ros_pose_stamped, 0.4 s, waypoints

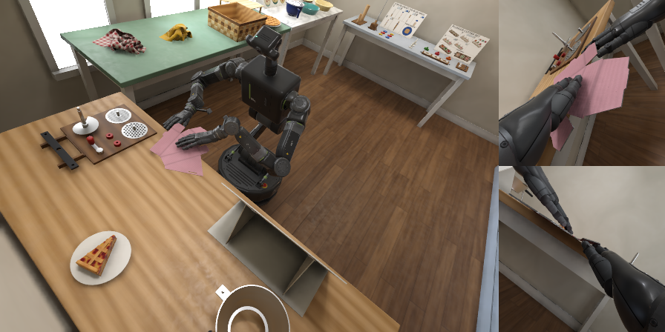R 528 -189 746, 61 27 -74, 73 18 66, 28, tips 56 104 74, 26 141 99, 4 153 102, -17 145 98, -39 121 88. L 553 -12 786, 26 -5 -96, -65 73 -22, 30, tips 55 -104 74, 27 -144 97, 4 -153 102, -17 -145 98, -40 -121 88. Base. Camera 1126 597 1676, -58 -32 -75, -64 75 18
right_pose: {position: {x: 0.5275, y: -0.1892, z: 0.7461}, orientation: {x: 0.559, y: 0.748, z: 0.311, w: 0.177}}
right_gripper: {position: 0.0281}
right_thumb: {thumb_x: 0.0558, thumb_y: 0.1041, thumb_z: 0.0741}
right_index: {index_x: 0.0260, index_y: 0.1412, index_z: 0.0993}
right_middle: {middle_x: 0.0041, middle_y: 0.1531, middle_z: 0.1016}
right_ring: {ring_x: -0.0171, ring_y: 0.1447, ring_z: 0.0977}
right_little: {little_x: -0.0393, little_y: 0.1206, little_z: 0.0882}
left_pose: {position: {x: 0.5531, y: -0.0116, z: 0.7860}, orientation: {x: -0.362, y: 0.922, z: -0.073, w: 0.113}}
left_gripper: {position: 0.0297}
left_thumb: {thumb_x: 0.0554, thumb_y: -0.1037, thumb_z: 0.0741}
left_index: {index_x: 0.0269, index_y: -0.1436, index_z: 0.0965}
left_middle: {middle_x: 0.0044, middle_y: -0.1532, middle_z: 0.1018}
left_ring: {ring_x: -0.0174, ring_y: -0.1448, ring_z: 0.0978}
left_little: {little_x: -0.0395, little_y: -0.1206, little_z: 0.0882}
base: {forward: 0.0000, left: 0.0000, turn_left: 0.000}

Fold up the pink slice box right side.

right_pose: {position: {x: 0.5178, y: -0.1778, z: 0.7861}, orientation: {x: 0.549, y: 0.789, z: 0.272, w: 0.054}}
right_gripper: {position: 0.0300}
right_thumb: {thumb_x: 0.0560, thumb_y: 0.1034, thumb_z: 0.0752}
right_index: {index_x: 0.0275, index_y: 0.1445, index_z: 0.0955}
right_middle: {middle_x: 0.0040, middle_y: 0.1538, middle_z: 0.1018}
right_ring: {ring_x: -0.0173, ring_y: 0.1446, ring_z: 0.0979}
right_little: {little_x: -0.0399, little_y: 0.1229, little_z: 0.0852}
left_pose: {position: {x: 0.5519, y: -0.0095, z: 0.7764}, orientation: {x: -0.363, y: 0.925, z: -0.048, w: 0.104}}
left_gripper: {position: 0.0147}
left_thumb: {thumb_x: 0.0550, thumb_y: -0.1039, thumb_z: 0.0742}
left_index: {index_x: 0.0289, index_y: -0.1355, index_z: 0.1036}
left_middle: {middle_x: 0.0072, middle_y: -0.1462, middle_z: 0.1089}
left_ring: {ring_x: -0.0174, ring_y: -0.1447, ring_z: 0.0979}
left_little: {little_x: -0.0401, little_y: -0.1228, little_z: 0.0852}
base: {forward: -0.0001, left: -0.0001, turn_left: 0.000}
